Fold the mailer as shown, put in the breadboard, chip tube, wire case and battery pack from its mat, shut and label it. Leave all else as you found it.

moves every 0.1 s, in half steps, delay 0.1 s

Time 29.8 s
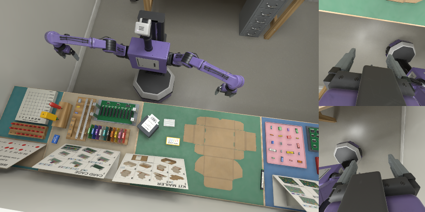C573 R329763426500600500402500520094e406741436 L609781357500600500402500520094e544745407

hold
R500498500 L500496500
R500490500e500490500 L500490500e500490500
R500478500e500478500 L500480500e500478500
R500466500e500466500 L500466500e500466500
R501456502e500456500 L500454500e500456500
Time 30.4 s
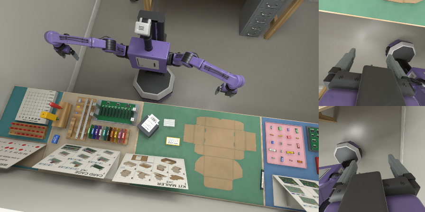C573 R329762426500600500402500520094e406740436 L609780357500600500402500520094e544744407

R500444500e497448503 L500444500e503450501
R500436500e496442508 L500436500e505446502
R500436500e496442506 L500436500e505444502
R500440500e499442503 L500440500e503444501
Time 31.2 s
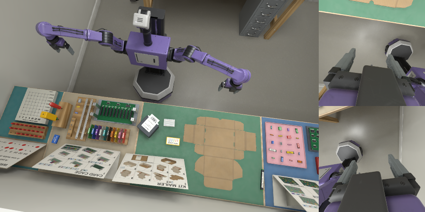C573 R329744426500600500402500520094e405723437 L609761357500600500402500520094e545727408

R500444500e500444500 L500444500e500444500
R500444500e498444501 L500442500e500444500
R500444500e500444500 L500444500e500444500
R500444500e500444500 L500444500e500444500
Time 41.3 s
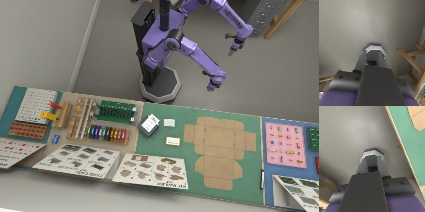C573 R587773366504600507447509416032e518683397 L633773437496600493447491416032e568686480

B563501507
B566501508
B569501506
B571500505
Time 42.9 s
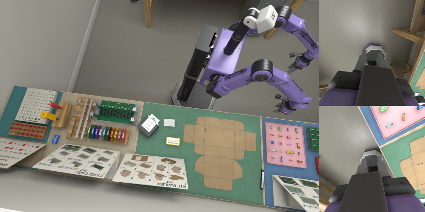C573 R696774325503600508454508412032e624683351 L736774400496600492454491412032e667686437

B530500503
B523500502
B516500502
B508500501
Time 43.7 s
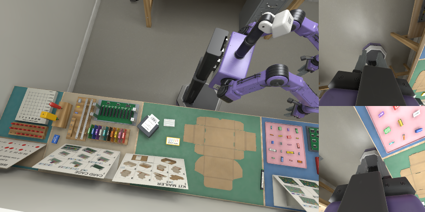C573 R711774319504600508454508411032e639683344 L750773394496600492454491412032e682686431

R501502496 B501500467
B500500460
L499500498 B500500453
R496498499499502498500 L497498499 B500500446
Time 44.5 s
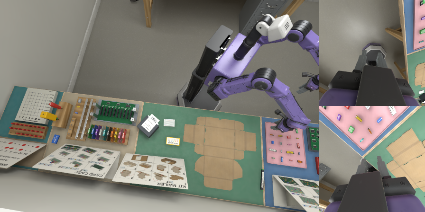C573 R683774295506600506432509427032e620683339 L741773357494600493432491427032e685686410

R498500501 B500500422
B500500420
B500500418
B500500417
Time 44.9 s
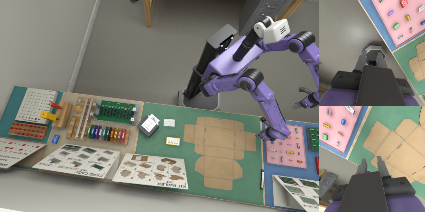C573 R654774281507600504417509445032e603683339 L725773328493600495417491446032e683686393

B500500417
B500500418
B500500420
B500500422
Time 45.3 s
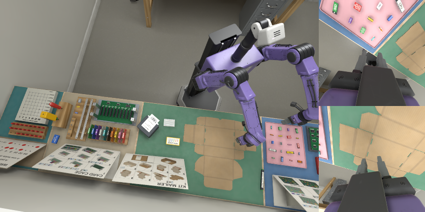C573 R621774274508600502406509468032e586683343 L701773301492600497406491468032e677686375

B500500426
B500500430
B500500435
B500500440
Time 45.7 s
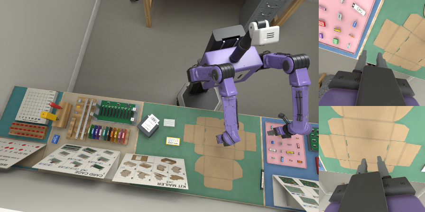C573 R590774275509600501401509490032e572683350 L674773284491600499401491490032e668686361

B500500447
B500500454
L503500501 B500500461
R502500499 B500500469
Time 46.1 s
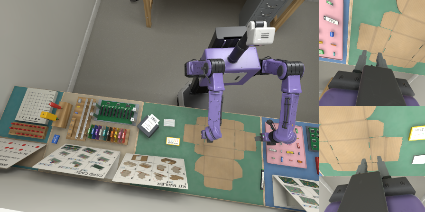C573 R568774280509600499401509506032e563683357 L653773275491600500401491506032e659686352

R504500499 B500500477
B500500485
L504500501500498500500 B500500493
hold
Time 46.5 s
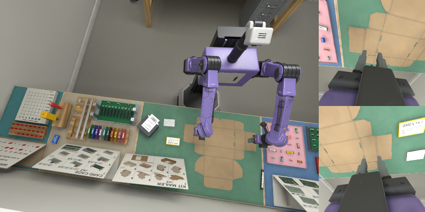C573 R559774284509600498401509514032e559683360 L643773272492600501401491514032e655686349

hold
hold
hold
hold
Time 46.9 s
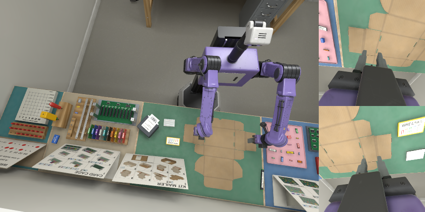C573 R559774284508600498401509514032e559683360 L643773272492600501401491513032e654686349

R498510477 L496510478
R496522453 L496524453
R492540418 L492540420
R490552395502498499500 L489552398
R489550398 L490550402
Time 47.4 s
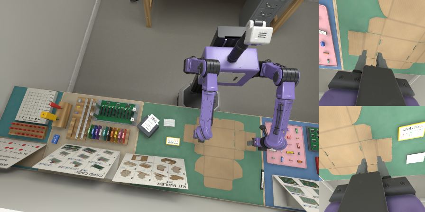C573 R559776278508600499401509514032e558687354 L642776266491600501401491513032e655690343

R490540419 L490542421
R493524451 L496524453
hold
L500502494
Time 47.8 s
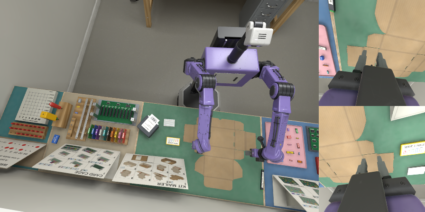C573 R557784263509600500401509513032e555697342 L641784252492600502401491513032e655702331

hold
hold
hold
hold
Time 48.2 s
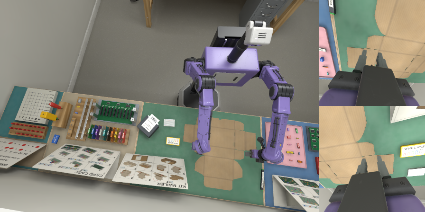C573 R557784263509600499401509513032e555698341 L641784251492600501401491513032e655703330

R503520501 L502520499
R506542500 L504542499
R509572501498502501500 L508572497
R511590500 L509590495
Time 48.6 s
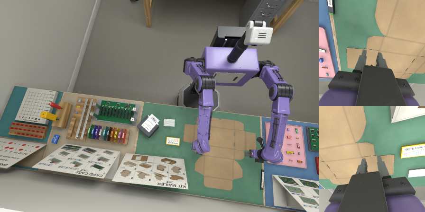C573 R557786263509600499401509513032e555699340 L641786251491600501401491513032e655704329

R509594501 L505596496499500498500
R507590502499500503500 L502588499499500496500
R504574501 L498574501
R503560501501500502500 L496558501
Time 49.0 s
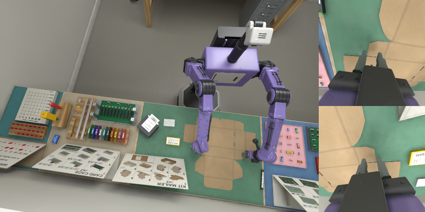C573 R559801263508600499401508514032e556704336 L642801251492600501401492513032e655711326

R504538499 L496538501
R506522500 L494522502500500500500
R511508500 L490508502
R515504499 L484502504
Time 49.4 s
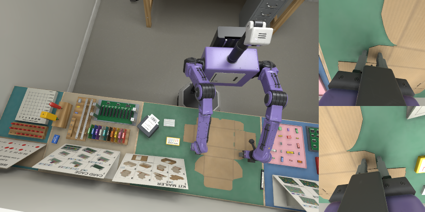C573 R559809263507600499401507514033e557708334 L641809251493600501401493513032e654714324

R516500498 L485498501
R512496498 L490492502
R510484498499500496500 L490480502501500504500
R512468498499500492500e497484510 L488468502501500508500
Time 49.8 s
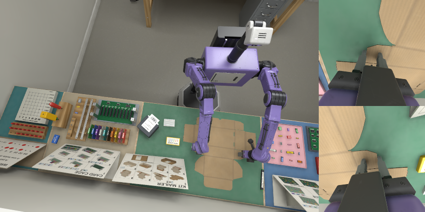C573 R561809263506600499401507514034e558709334 L640809251494600501401494513033e653714324

R518454498 L482454502
R526446497 L474448505
R538444495498500494500 L462446505
R549448493 L451450507e480482516
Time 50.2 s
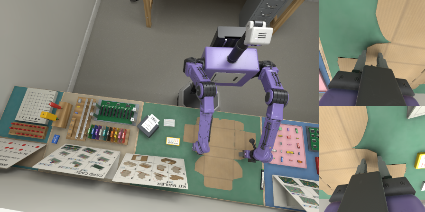C573 R562803262508600499401509514035e558706336 L639802251492600501401492513034e654711326

R561458493498500494500e502488510 L439458507502502506500e478488514
R569468490499500492500 L431470508501502508500
R577482489500500487500 L425482510503500514500
R581496488500500481500 L421496510502500518500e504500499
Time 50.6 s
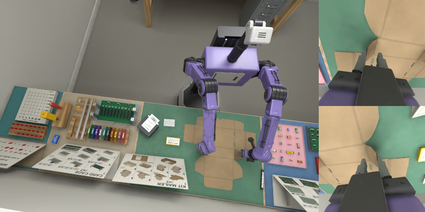C573 R569794261510599498402510514034e559703338 L631794252491600501401491514033e650708328

R581512488497500475500 L422512509504500524500
R577528489498500471500 L427528509506500528500
R565548491498500471500 L437544508506500530500
R550562492499500473500 L451560505506500528500
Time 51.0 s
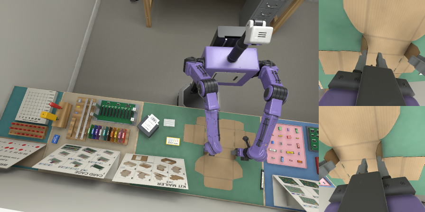C573 R582792260520598496403521514031e559704337 L619792254480598502403480513031e651709328

R534570494497500475500 L467568501504500524500
R524556496496500478500 L477556500502500523500
R513542502 L489542504
R505530502 L495532504501500508500
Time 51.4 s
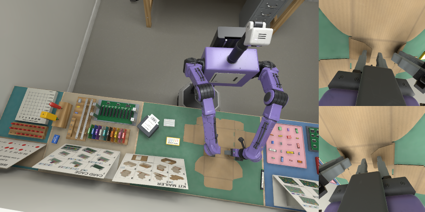C573 R589802258534594495407534514032e556709333 L612802255466594505407466513032e654714324

R502518499499500496500
R497508499500500500500 L504506499500500500500
R479484501502500512500 L520482497500500487500
R460454506505500526500 L540452494497500474500
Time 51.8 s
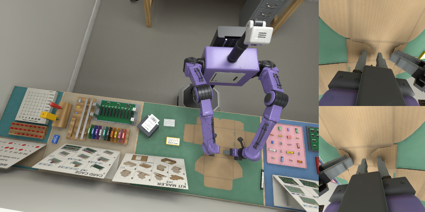C573 R589805259537593494408538513032e554711332 L611805255463593505408463513031e655716323

R443420512504500535500 L556418497496500465500
R441396526505500537500 L563396509495500462500
R442400551503500533500e515426558 L568402535497500467500
R447420577505500526500e504418571 L574422558497500474500
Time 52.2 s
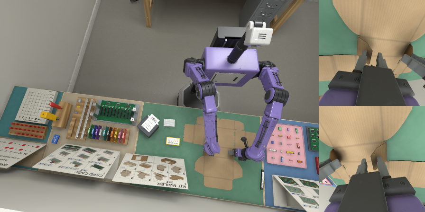C573 R582795260523597496404523514032e558704337 L619795255478597503403478513032e652709328

R451452601504500518500 L575452584498500484500
R456476618 L575476601498500490500
R459494628502500506500 L574494611
R460504631501500504500 L574506616e518432581
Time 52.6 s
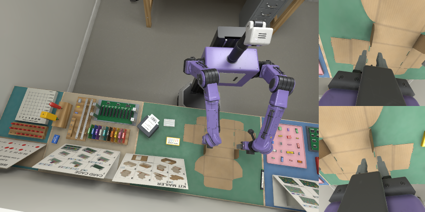C573 R574785274511599498402511514032e558691349 L630785266489599501401489513032e653694339

R465514632 L570516617501500497500e519442576
R468524630 L567524616
R475540626 L558538613
R483552617501500502500 L548552608
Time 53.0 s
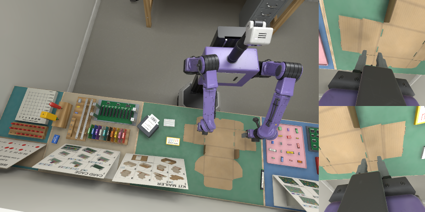C573 R568787295510600498402510514032e556681363 L642787284491600501401491513032e656684352

R490556597 L535556591
R496550572 L523552568
R499534543 L513534542
R499518522
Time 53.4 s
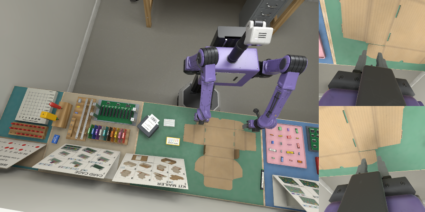C573 R566795312509600498401509514032e555678369 L649795300491600501401491513032e659680357

hold
hold
hold
hold
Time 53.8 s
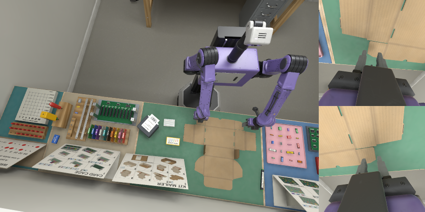C573 R566797314509600498401509514032e555678369 L649797302491600501401491513032e660680358

R502530499503498501500 L501532502501500496500
R503558501503498503500 L499558504
R504570501 L497570503501500496500
R504560499501498504500 L498560501
R504540501 L496540501
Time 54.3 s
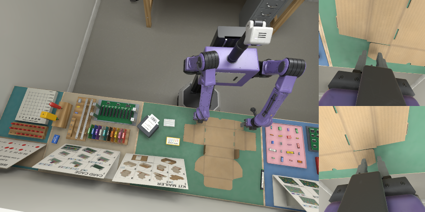C573 R566804314508600499401508513032e556681363 L649804303493600501401493513032e658683353

R507522502 L495522504
R511508500 L489508504
R516504498 L484502504
R515500499 L485500501
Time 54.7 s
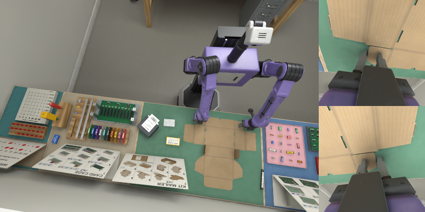C573 R567809314507600499401507513032e558683359 L648809303493600501401493513031e657685349

R512496498 L489494500
R510484498500500494500 L489482500501500504500
R510470498499500492500 L488470502501500508500
R516456498498500490500 L482456504
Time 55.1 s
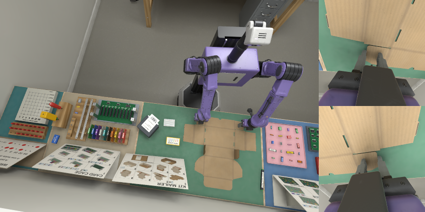C573 R568808314506600500401506513035e559683360 L647808303494600501401494513034e656685350

R525448497 L474448505
R539446496 L463446505
R549448493 L453450506
R561456493500498494507 L441458507500500506500e483488536
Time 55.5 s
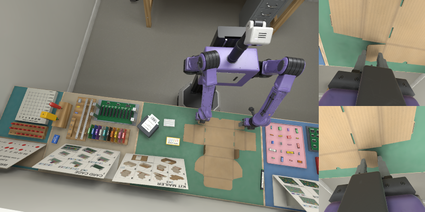C573 R570800314509600499401509514035e557680366 L645800304492600501401492513035e657681356

R571468489499498492500e498496513 L432468507501502508500
R577482489499498485500e489500498 L424482508503502514500
R581496490498498482500e479504484 L420496508502502518500
R581514490497498475500e471510468 L420512508503500526500
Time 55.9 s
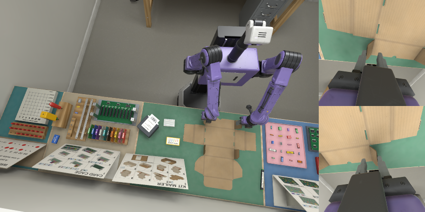C573 R579792313510599498401511514034e559678370 L636793305490600501401490513033e654679362

R577530489498500471500e464516453 L424528508505500530500
R565548491500500470500 L436546506505500530500
R549562495498500471500 L450560503504500528500
R534568494497500475500 L467568501505502526500
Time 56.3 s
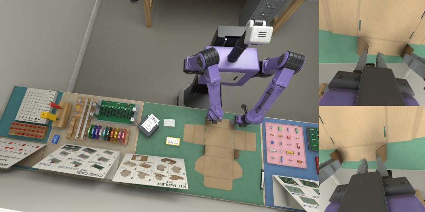C573 R592794311524597497404524513032e555680365 L623794307477597503404476513031e657680358

R524554496496500478500 L477556500502500523500
R513542500 L489542504501500515500
R505532502499500492500 L495530504
L498518501
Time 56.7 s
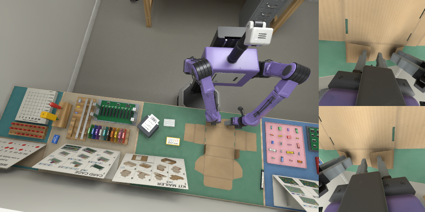C573 R596804310536593496407536512032e548686354 L619804307465593505407464513032e664685347

R496506501500500500500 L502508499499500498500
R478480504502500512500 L520482497500500487500
R457450505505500526500 L542450493497500474500
R439414501505500537500 L558414485495500463500
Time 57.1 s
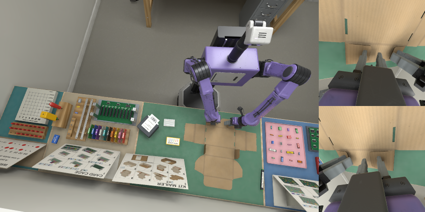C573 R596805311536593496407536512032e548686354 L619805307465594505407465513031e664685347

R430392495504500541500e554454602 L567390478495500462500
R413400483504500535500e518468574 L579402461496500465500e481474564
R392426467503502526500e489482540 L595426440497500474500e507488525
R375460454504502518500 L609460425498500482500
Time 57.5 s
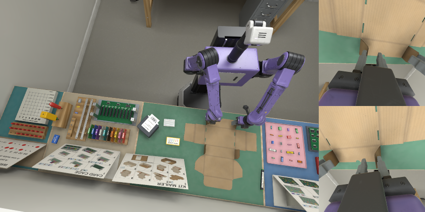C573 R585790310517599498402517512032e555679368 L630790304484599502402484514032e656679361

R367486450502500512500 L615486418
R365504451501500508500 L617506417499500492500
R365518451500500506500 L617520417
R373538448 L609540418
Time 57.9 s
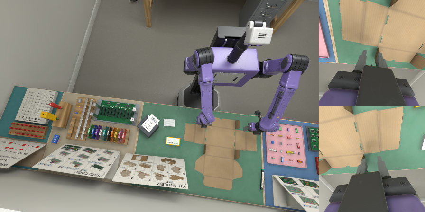C573 R565786303510600499401510513032e549678368 L647785291491600501401491514032e662680357

R383554447501500504500 L599556420
R406562453 L579562429499500496500
R429556462 L557556445
R458538477 L533538467
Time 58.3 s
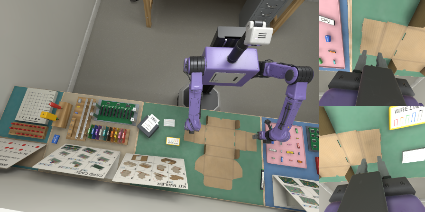C573 R547793295508600500401508513032e540683358 L663793278493600502401492514032e669687344

L515520484
hold
L502502499
R498500501
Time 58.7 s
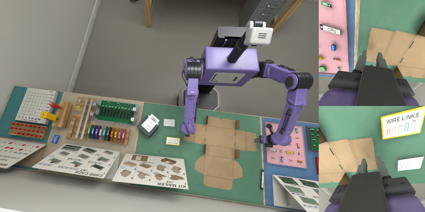C573 R541798292508600500401508513032e538686354 L667797274494600501401494514032e670691340

hold
hold
R503528508498492501500 L504528499501512502500
R505554515498484501500 L507554495501524502500
R507566514 L505566496501524502500
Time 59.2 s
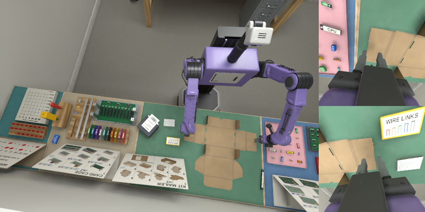C573 R541798292507600499401507512032e538687354 L667798274494600501401494515032e671691339

R507558508500490500500 L502558495
R505538502 L497538499
R505522502 L494522502
R511508500 L489508504
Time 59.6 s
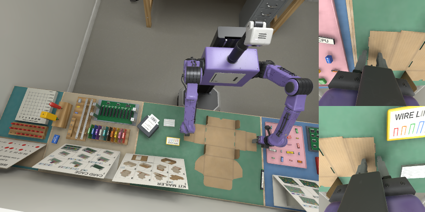C573 R542808293507600500400507505032e537690349 L668808273493600502404493525032e673696334

R516502498 L484502504
R516500498 L486498503
R510496498 L490494502
R508488497492500496500 L492486501494502506500
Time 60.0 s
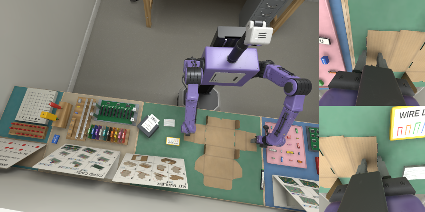C573 R543809294507600500400507505033e538691349 L666809274493600502403493525033e672696334

R508478497483500493500 L492478501486502514500
R508474499469498492500 L492474503475502518500
R509474501461500493500 L492474503466500519500
R510476498464512494500 L490478502469488515500
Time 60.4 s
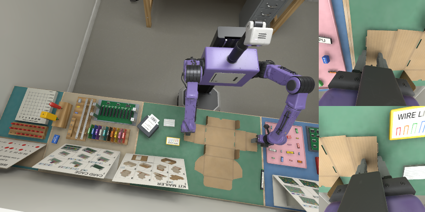C573 R544806293508599492400509505034e537688352 L666806274489599495404491526034e675693337

R511476496473522495500 L487476498477478513500
R512454493485522495500 L485454499486480509500
R517426494 L481426500
R533400492 L465400504
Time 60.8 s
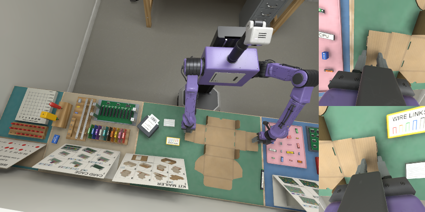C573 R545802293509597475401512512034e537683359 L665802274484597480403488519033e679688343

R550386492 L448388510501498502500
R573388491 L428390513
R591398486 L410400516
R607418485499498498500 L394418517501500502500
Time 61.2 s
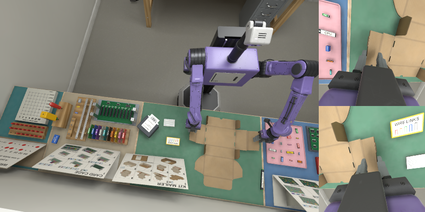C573 R552785292509596474402513514033e543678369 L658785275483596478402487517032e674682353

R618436481500498494500 L383436519502502506500
R623460481503496486500 L377460519507504512500e462496514
R625480480508496476500 L375480520516504520500e481506490
R619502482512494468500 L381502518523506528500e498518465
